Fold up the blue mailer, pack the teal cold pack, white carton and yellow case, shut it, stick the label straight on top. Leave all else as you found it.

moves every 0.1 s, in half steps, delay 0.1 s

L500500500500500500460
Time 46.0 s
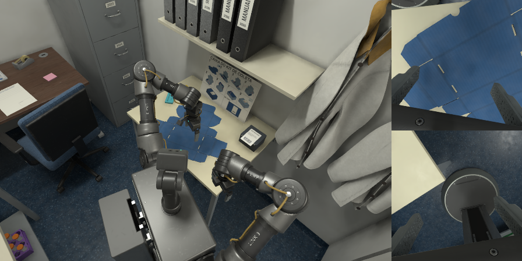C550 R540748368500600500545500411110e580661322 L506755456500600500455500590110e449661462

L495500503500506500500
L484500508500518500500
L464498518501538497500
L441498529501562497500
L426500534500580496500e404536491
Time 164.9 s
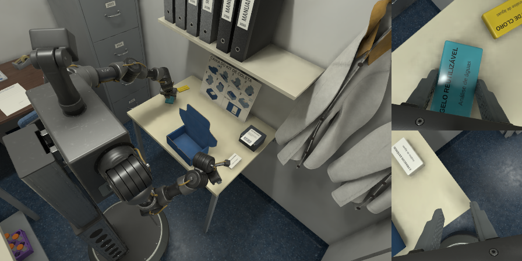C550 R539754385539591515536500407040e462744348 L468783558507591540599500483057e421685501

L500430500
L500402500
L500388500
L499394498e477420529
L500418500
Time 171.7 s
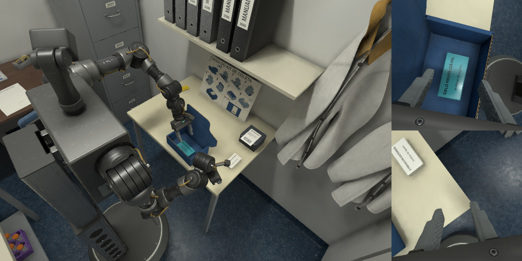C550 R540754385539591515536500407040e463744346 L499757447528591470426500433069e435660498

B500500492
B500500478
R501500497 B500500461
L503500496 B500500447
R502500495 B500500437
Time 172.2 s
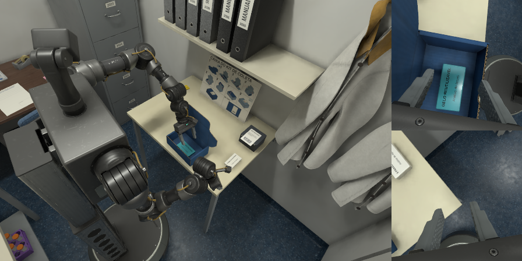C550 R540754374540591512529500404040e462744342 L504757440525591468421500438069e443660496

B500500431
R499500498 L499500498 B500500429
B500500432
B500500441
B500500452
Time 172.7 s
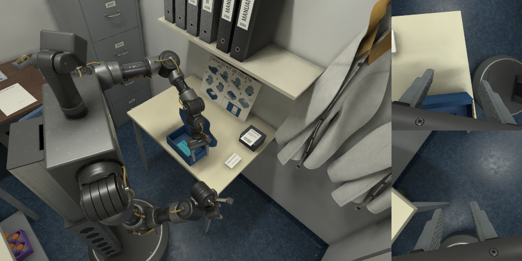C550 R538754337542591501503500400040e452744327 L521757410516591462408500461069e478660479

B500500467
R499498503 L499498503 B500500484
R501498506 L498498505 B507500497
B521500501
R504502503 B534500501
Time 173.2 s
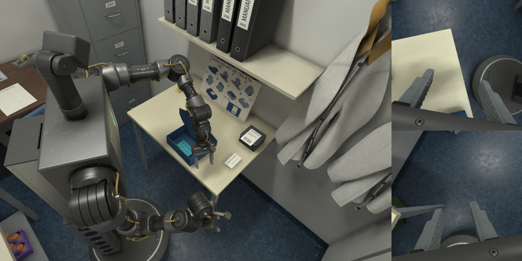C550 R537754330542591499497500400040e451744324 L524756404514591462406501467069e486660475

B537500501
B530500501
hold
hold
hold
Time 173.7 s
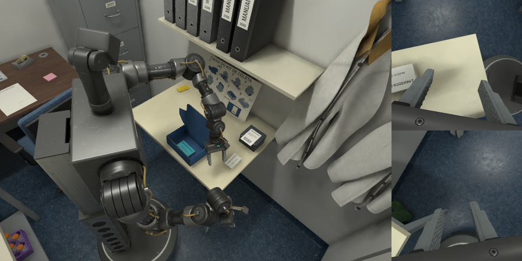C550 R553755335541591498497499400040e465744329 L540758409513591461406499467069e499660480

hold
hold
hold
hold
hold
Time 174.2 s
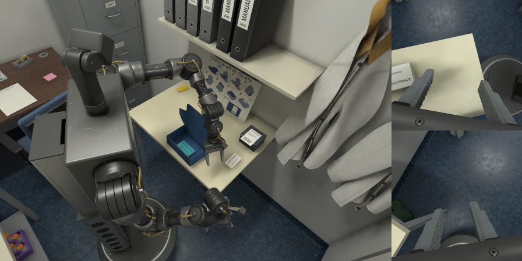C550 R551755335542591498497500400040e464744329 L538757408513591461406500467069e499660479

hold
hold
L503500501500498500518
L511502499500488500500
L518500496500474500500
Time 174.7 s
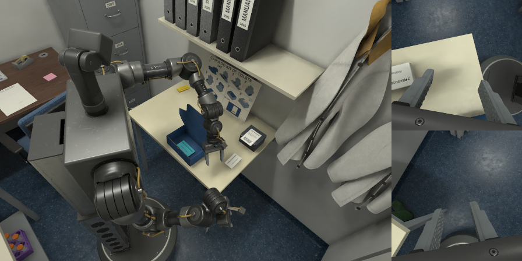C550 R551754334542591499497500400040e465744329 L538757408514591462406500466075e499660480

L529496490500452500500
L542492490500432500500
L552494488500418500500
L555498489500412500500
L555500493500412500500
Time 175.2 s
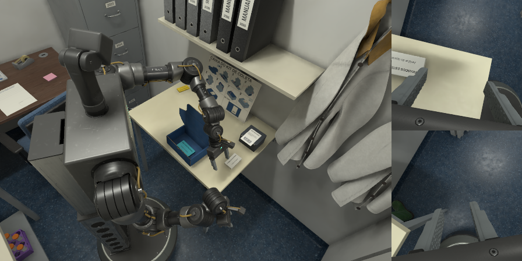C550 R550754334542591498497500400040e465744329 L549756406533591477443500418087e502665472

L549500500500412500500
L539498516500410500500
L530500534502412499500e514510442
L524512548502410499500e510516444
L520524555502410499500
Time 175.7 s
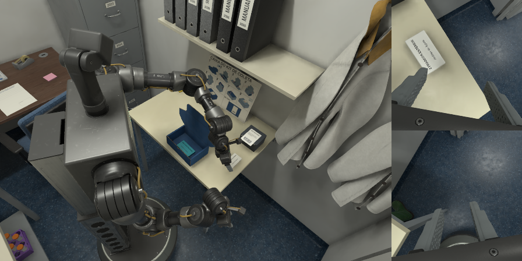C550 R550754334542591498497500400040e465744328 L559756411540591506517499402087e506669457

L518540554501414502500
L518548549501420502500
L512544539502438499500
L507528523502460499500
L502514513502480499500
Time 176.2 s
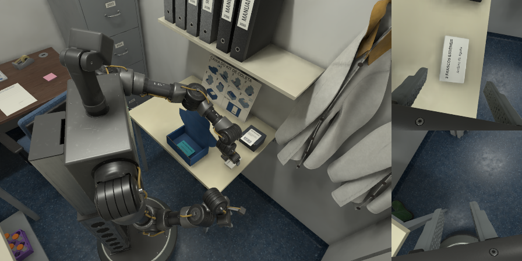C550 R551754334542591498497500400040e465744329 L562766421530591527568500427087e506677445

L500504504
hold
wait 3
L501500502
hold
hold
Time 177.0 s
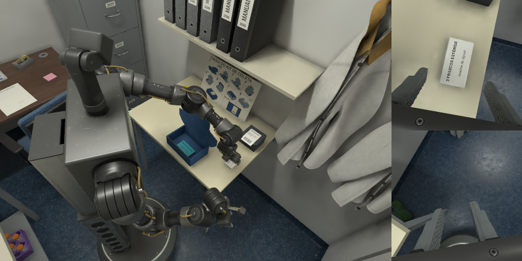C550 R551754334542591499497500400040e465744329 L563767422528591530572500431087e505678442

hold
L504510505
L509524509498502501500
L514544515
L521558521
L521562521
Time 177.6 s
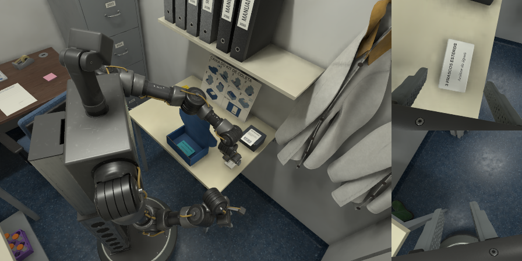C550 R550754334542591499497500400040e465744329 L564771424528592529572500430087e505681441

L517552516
L512538512
L508524507
hold
L501504502
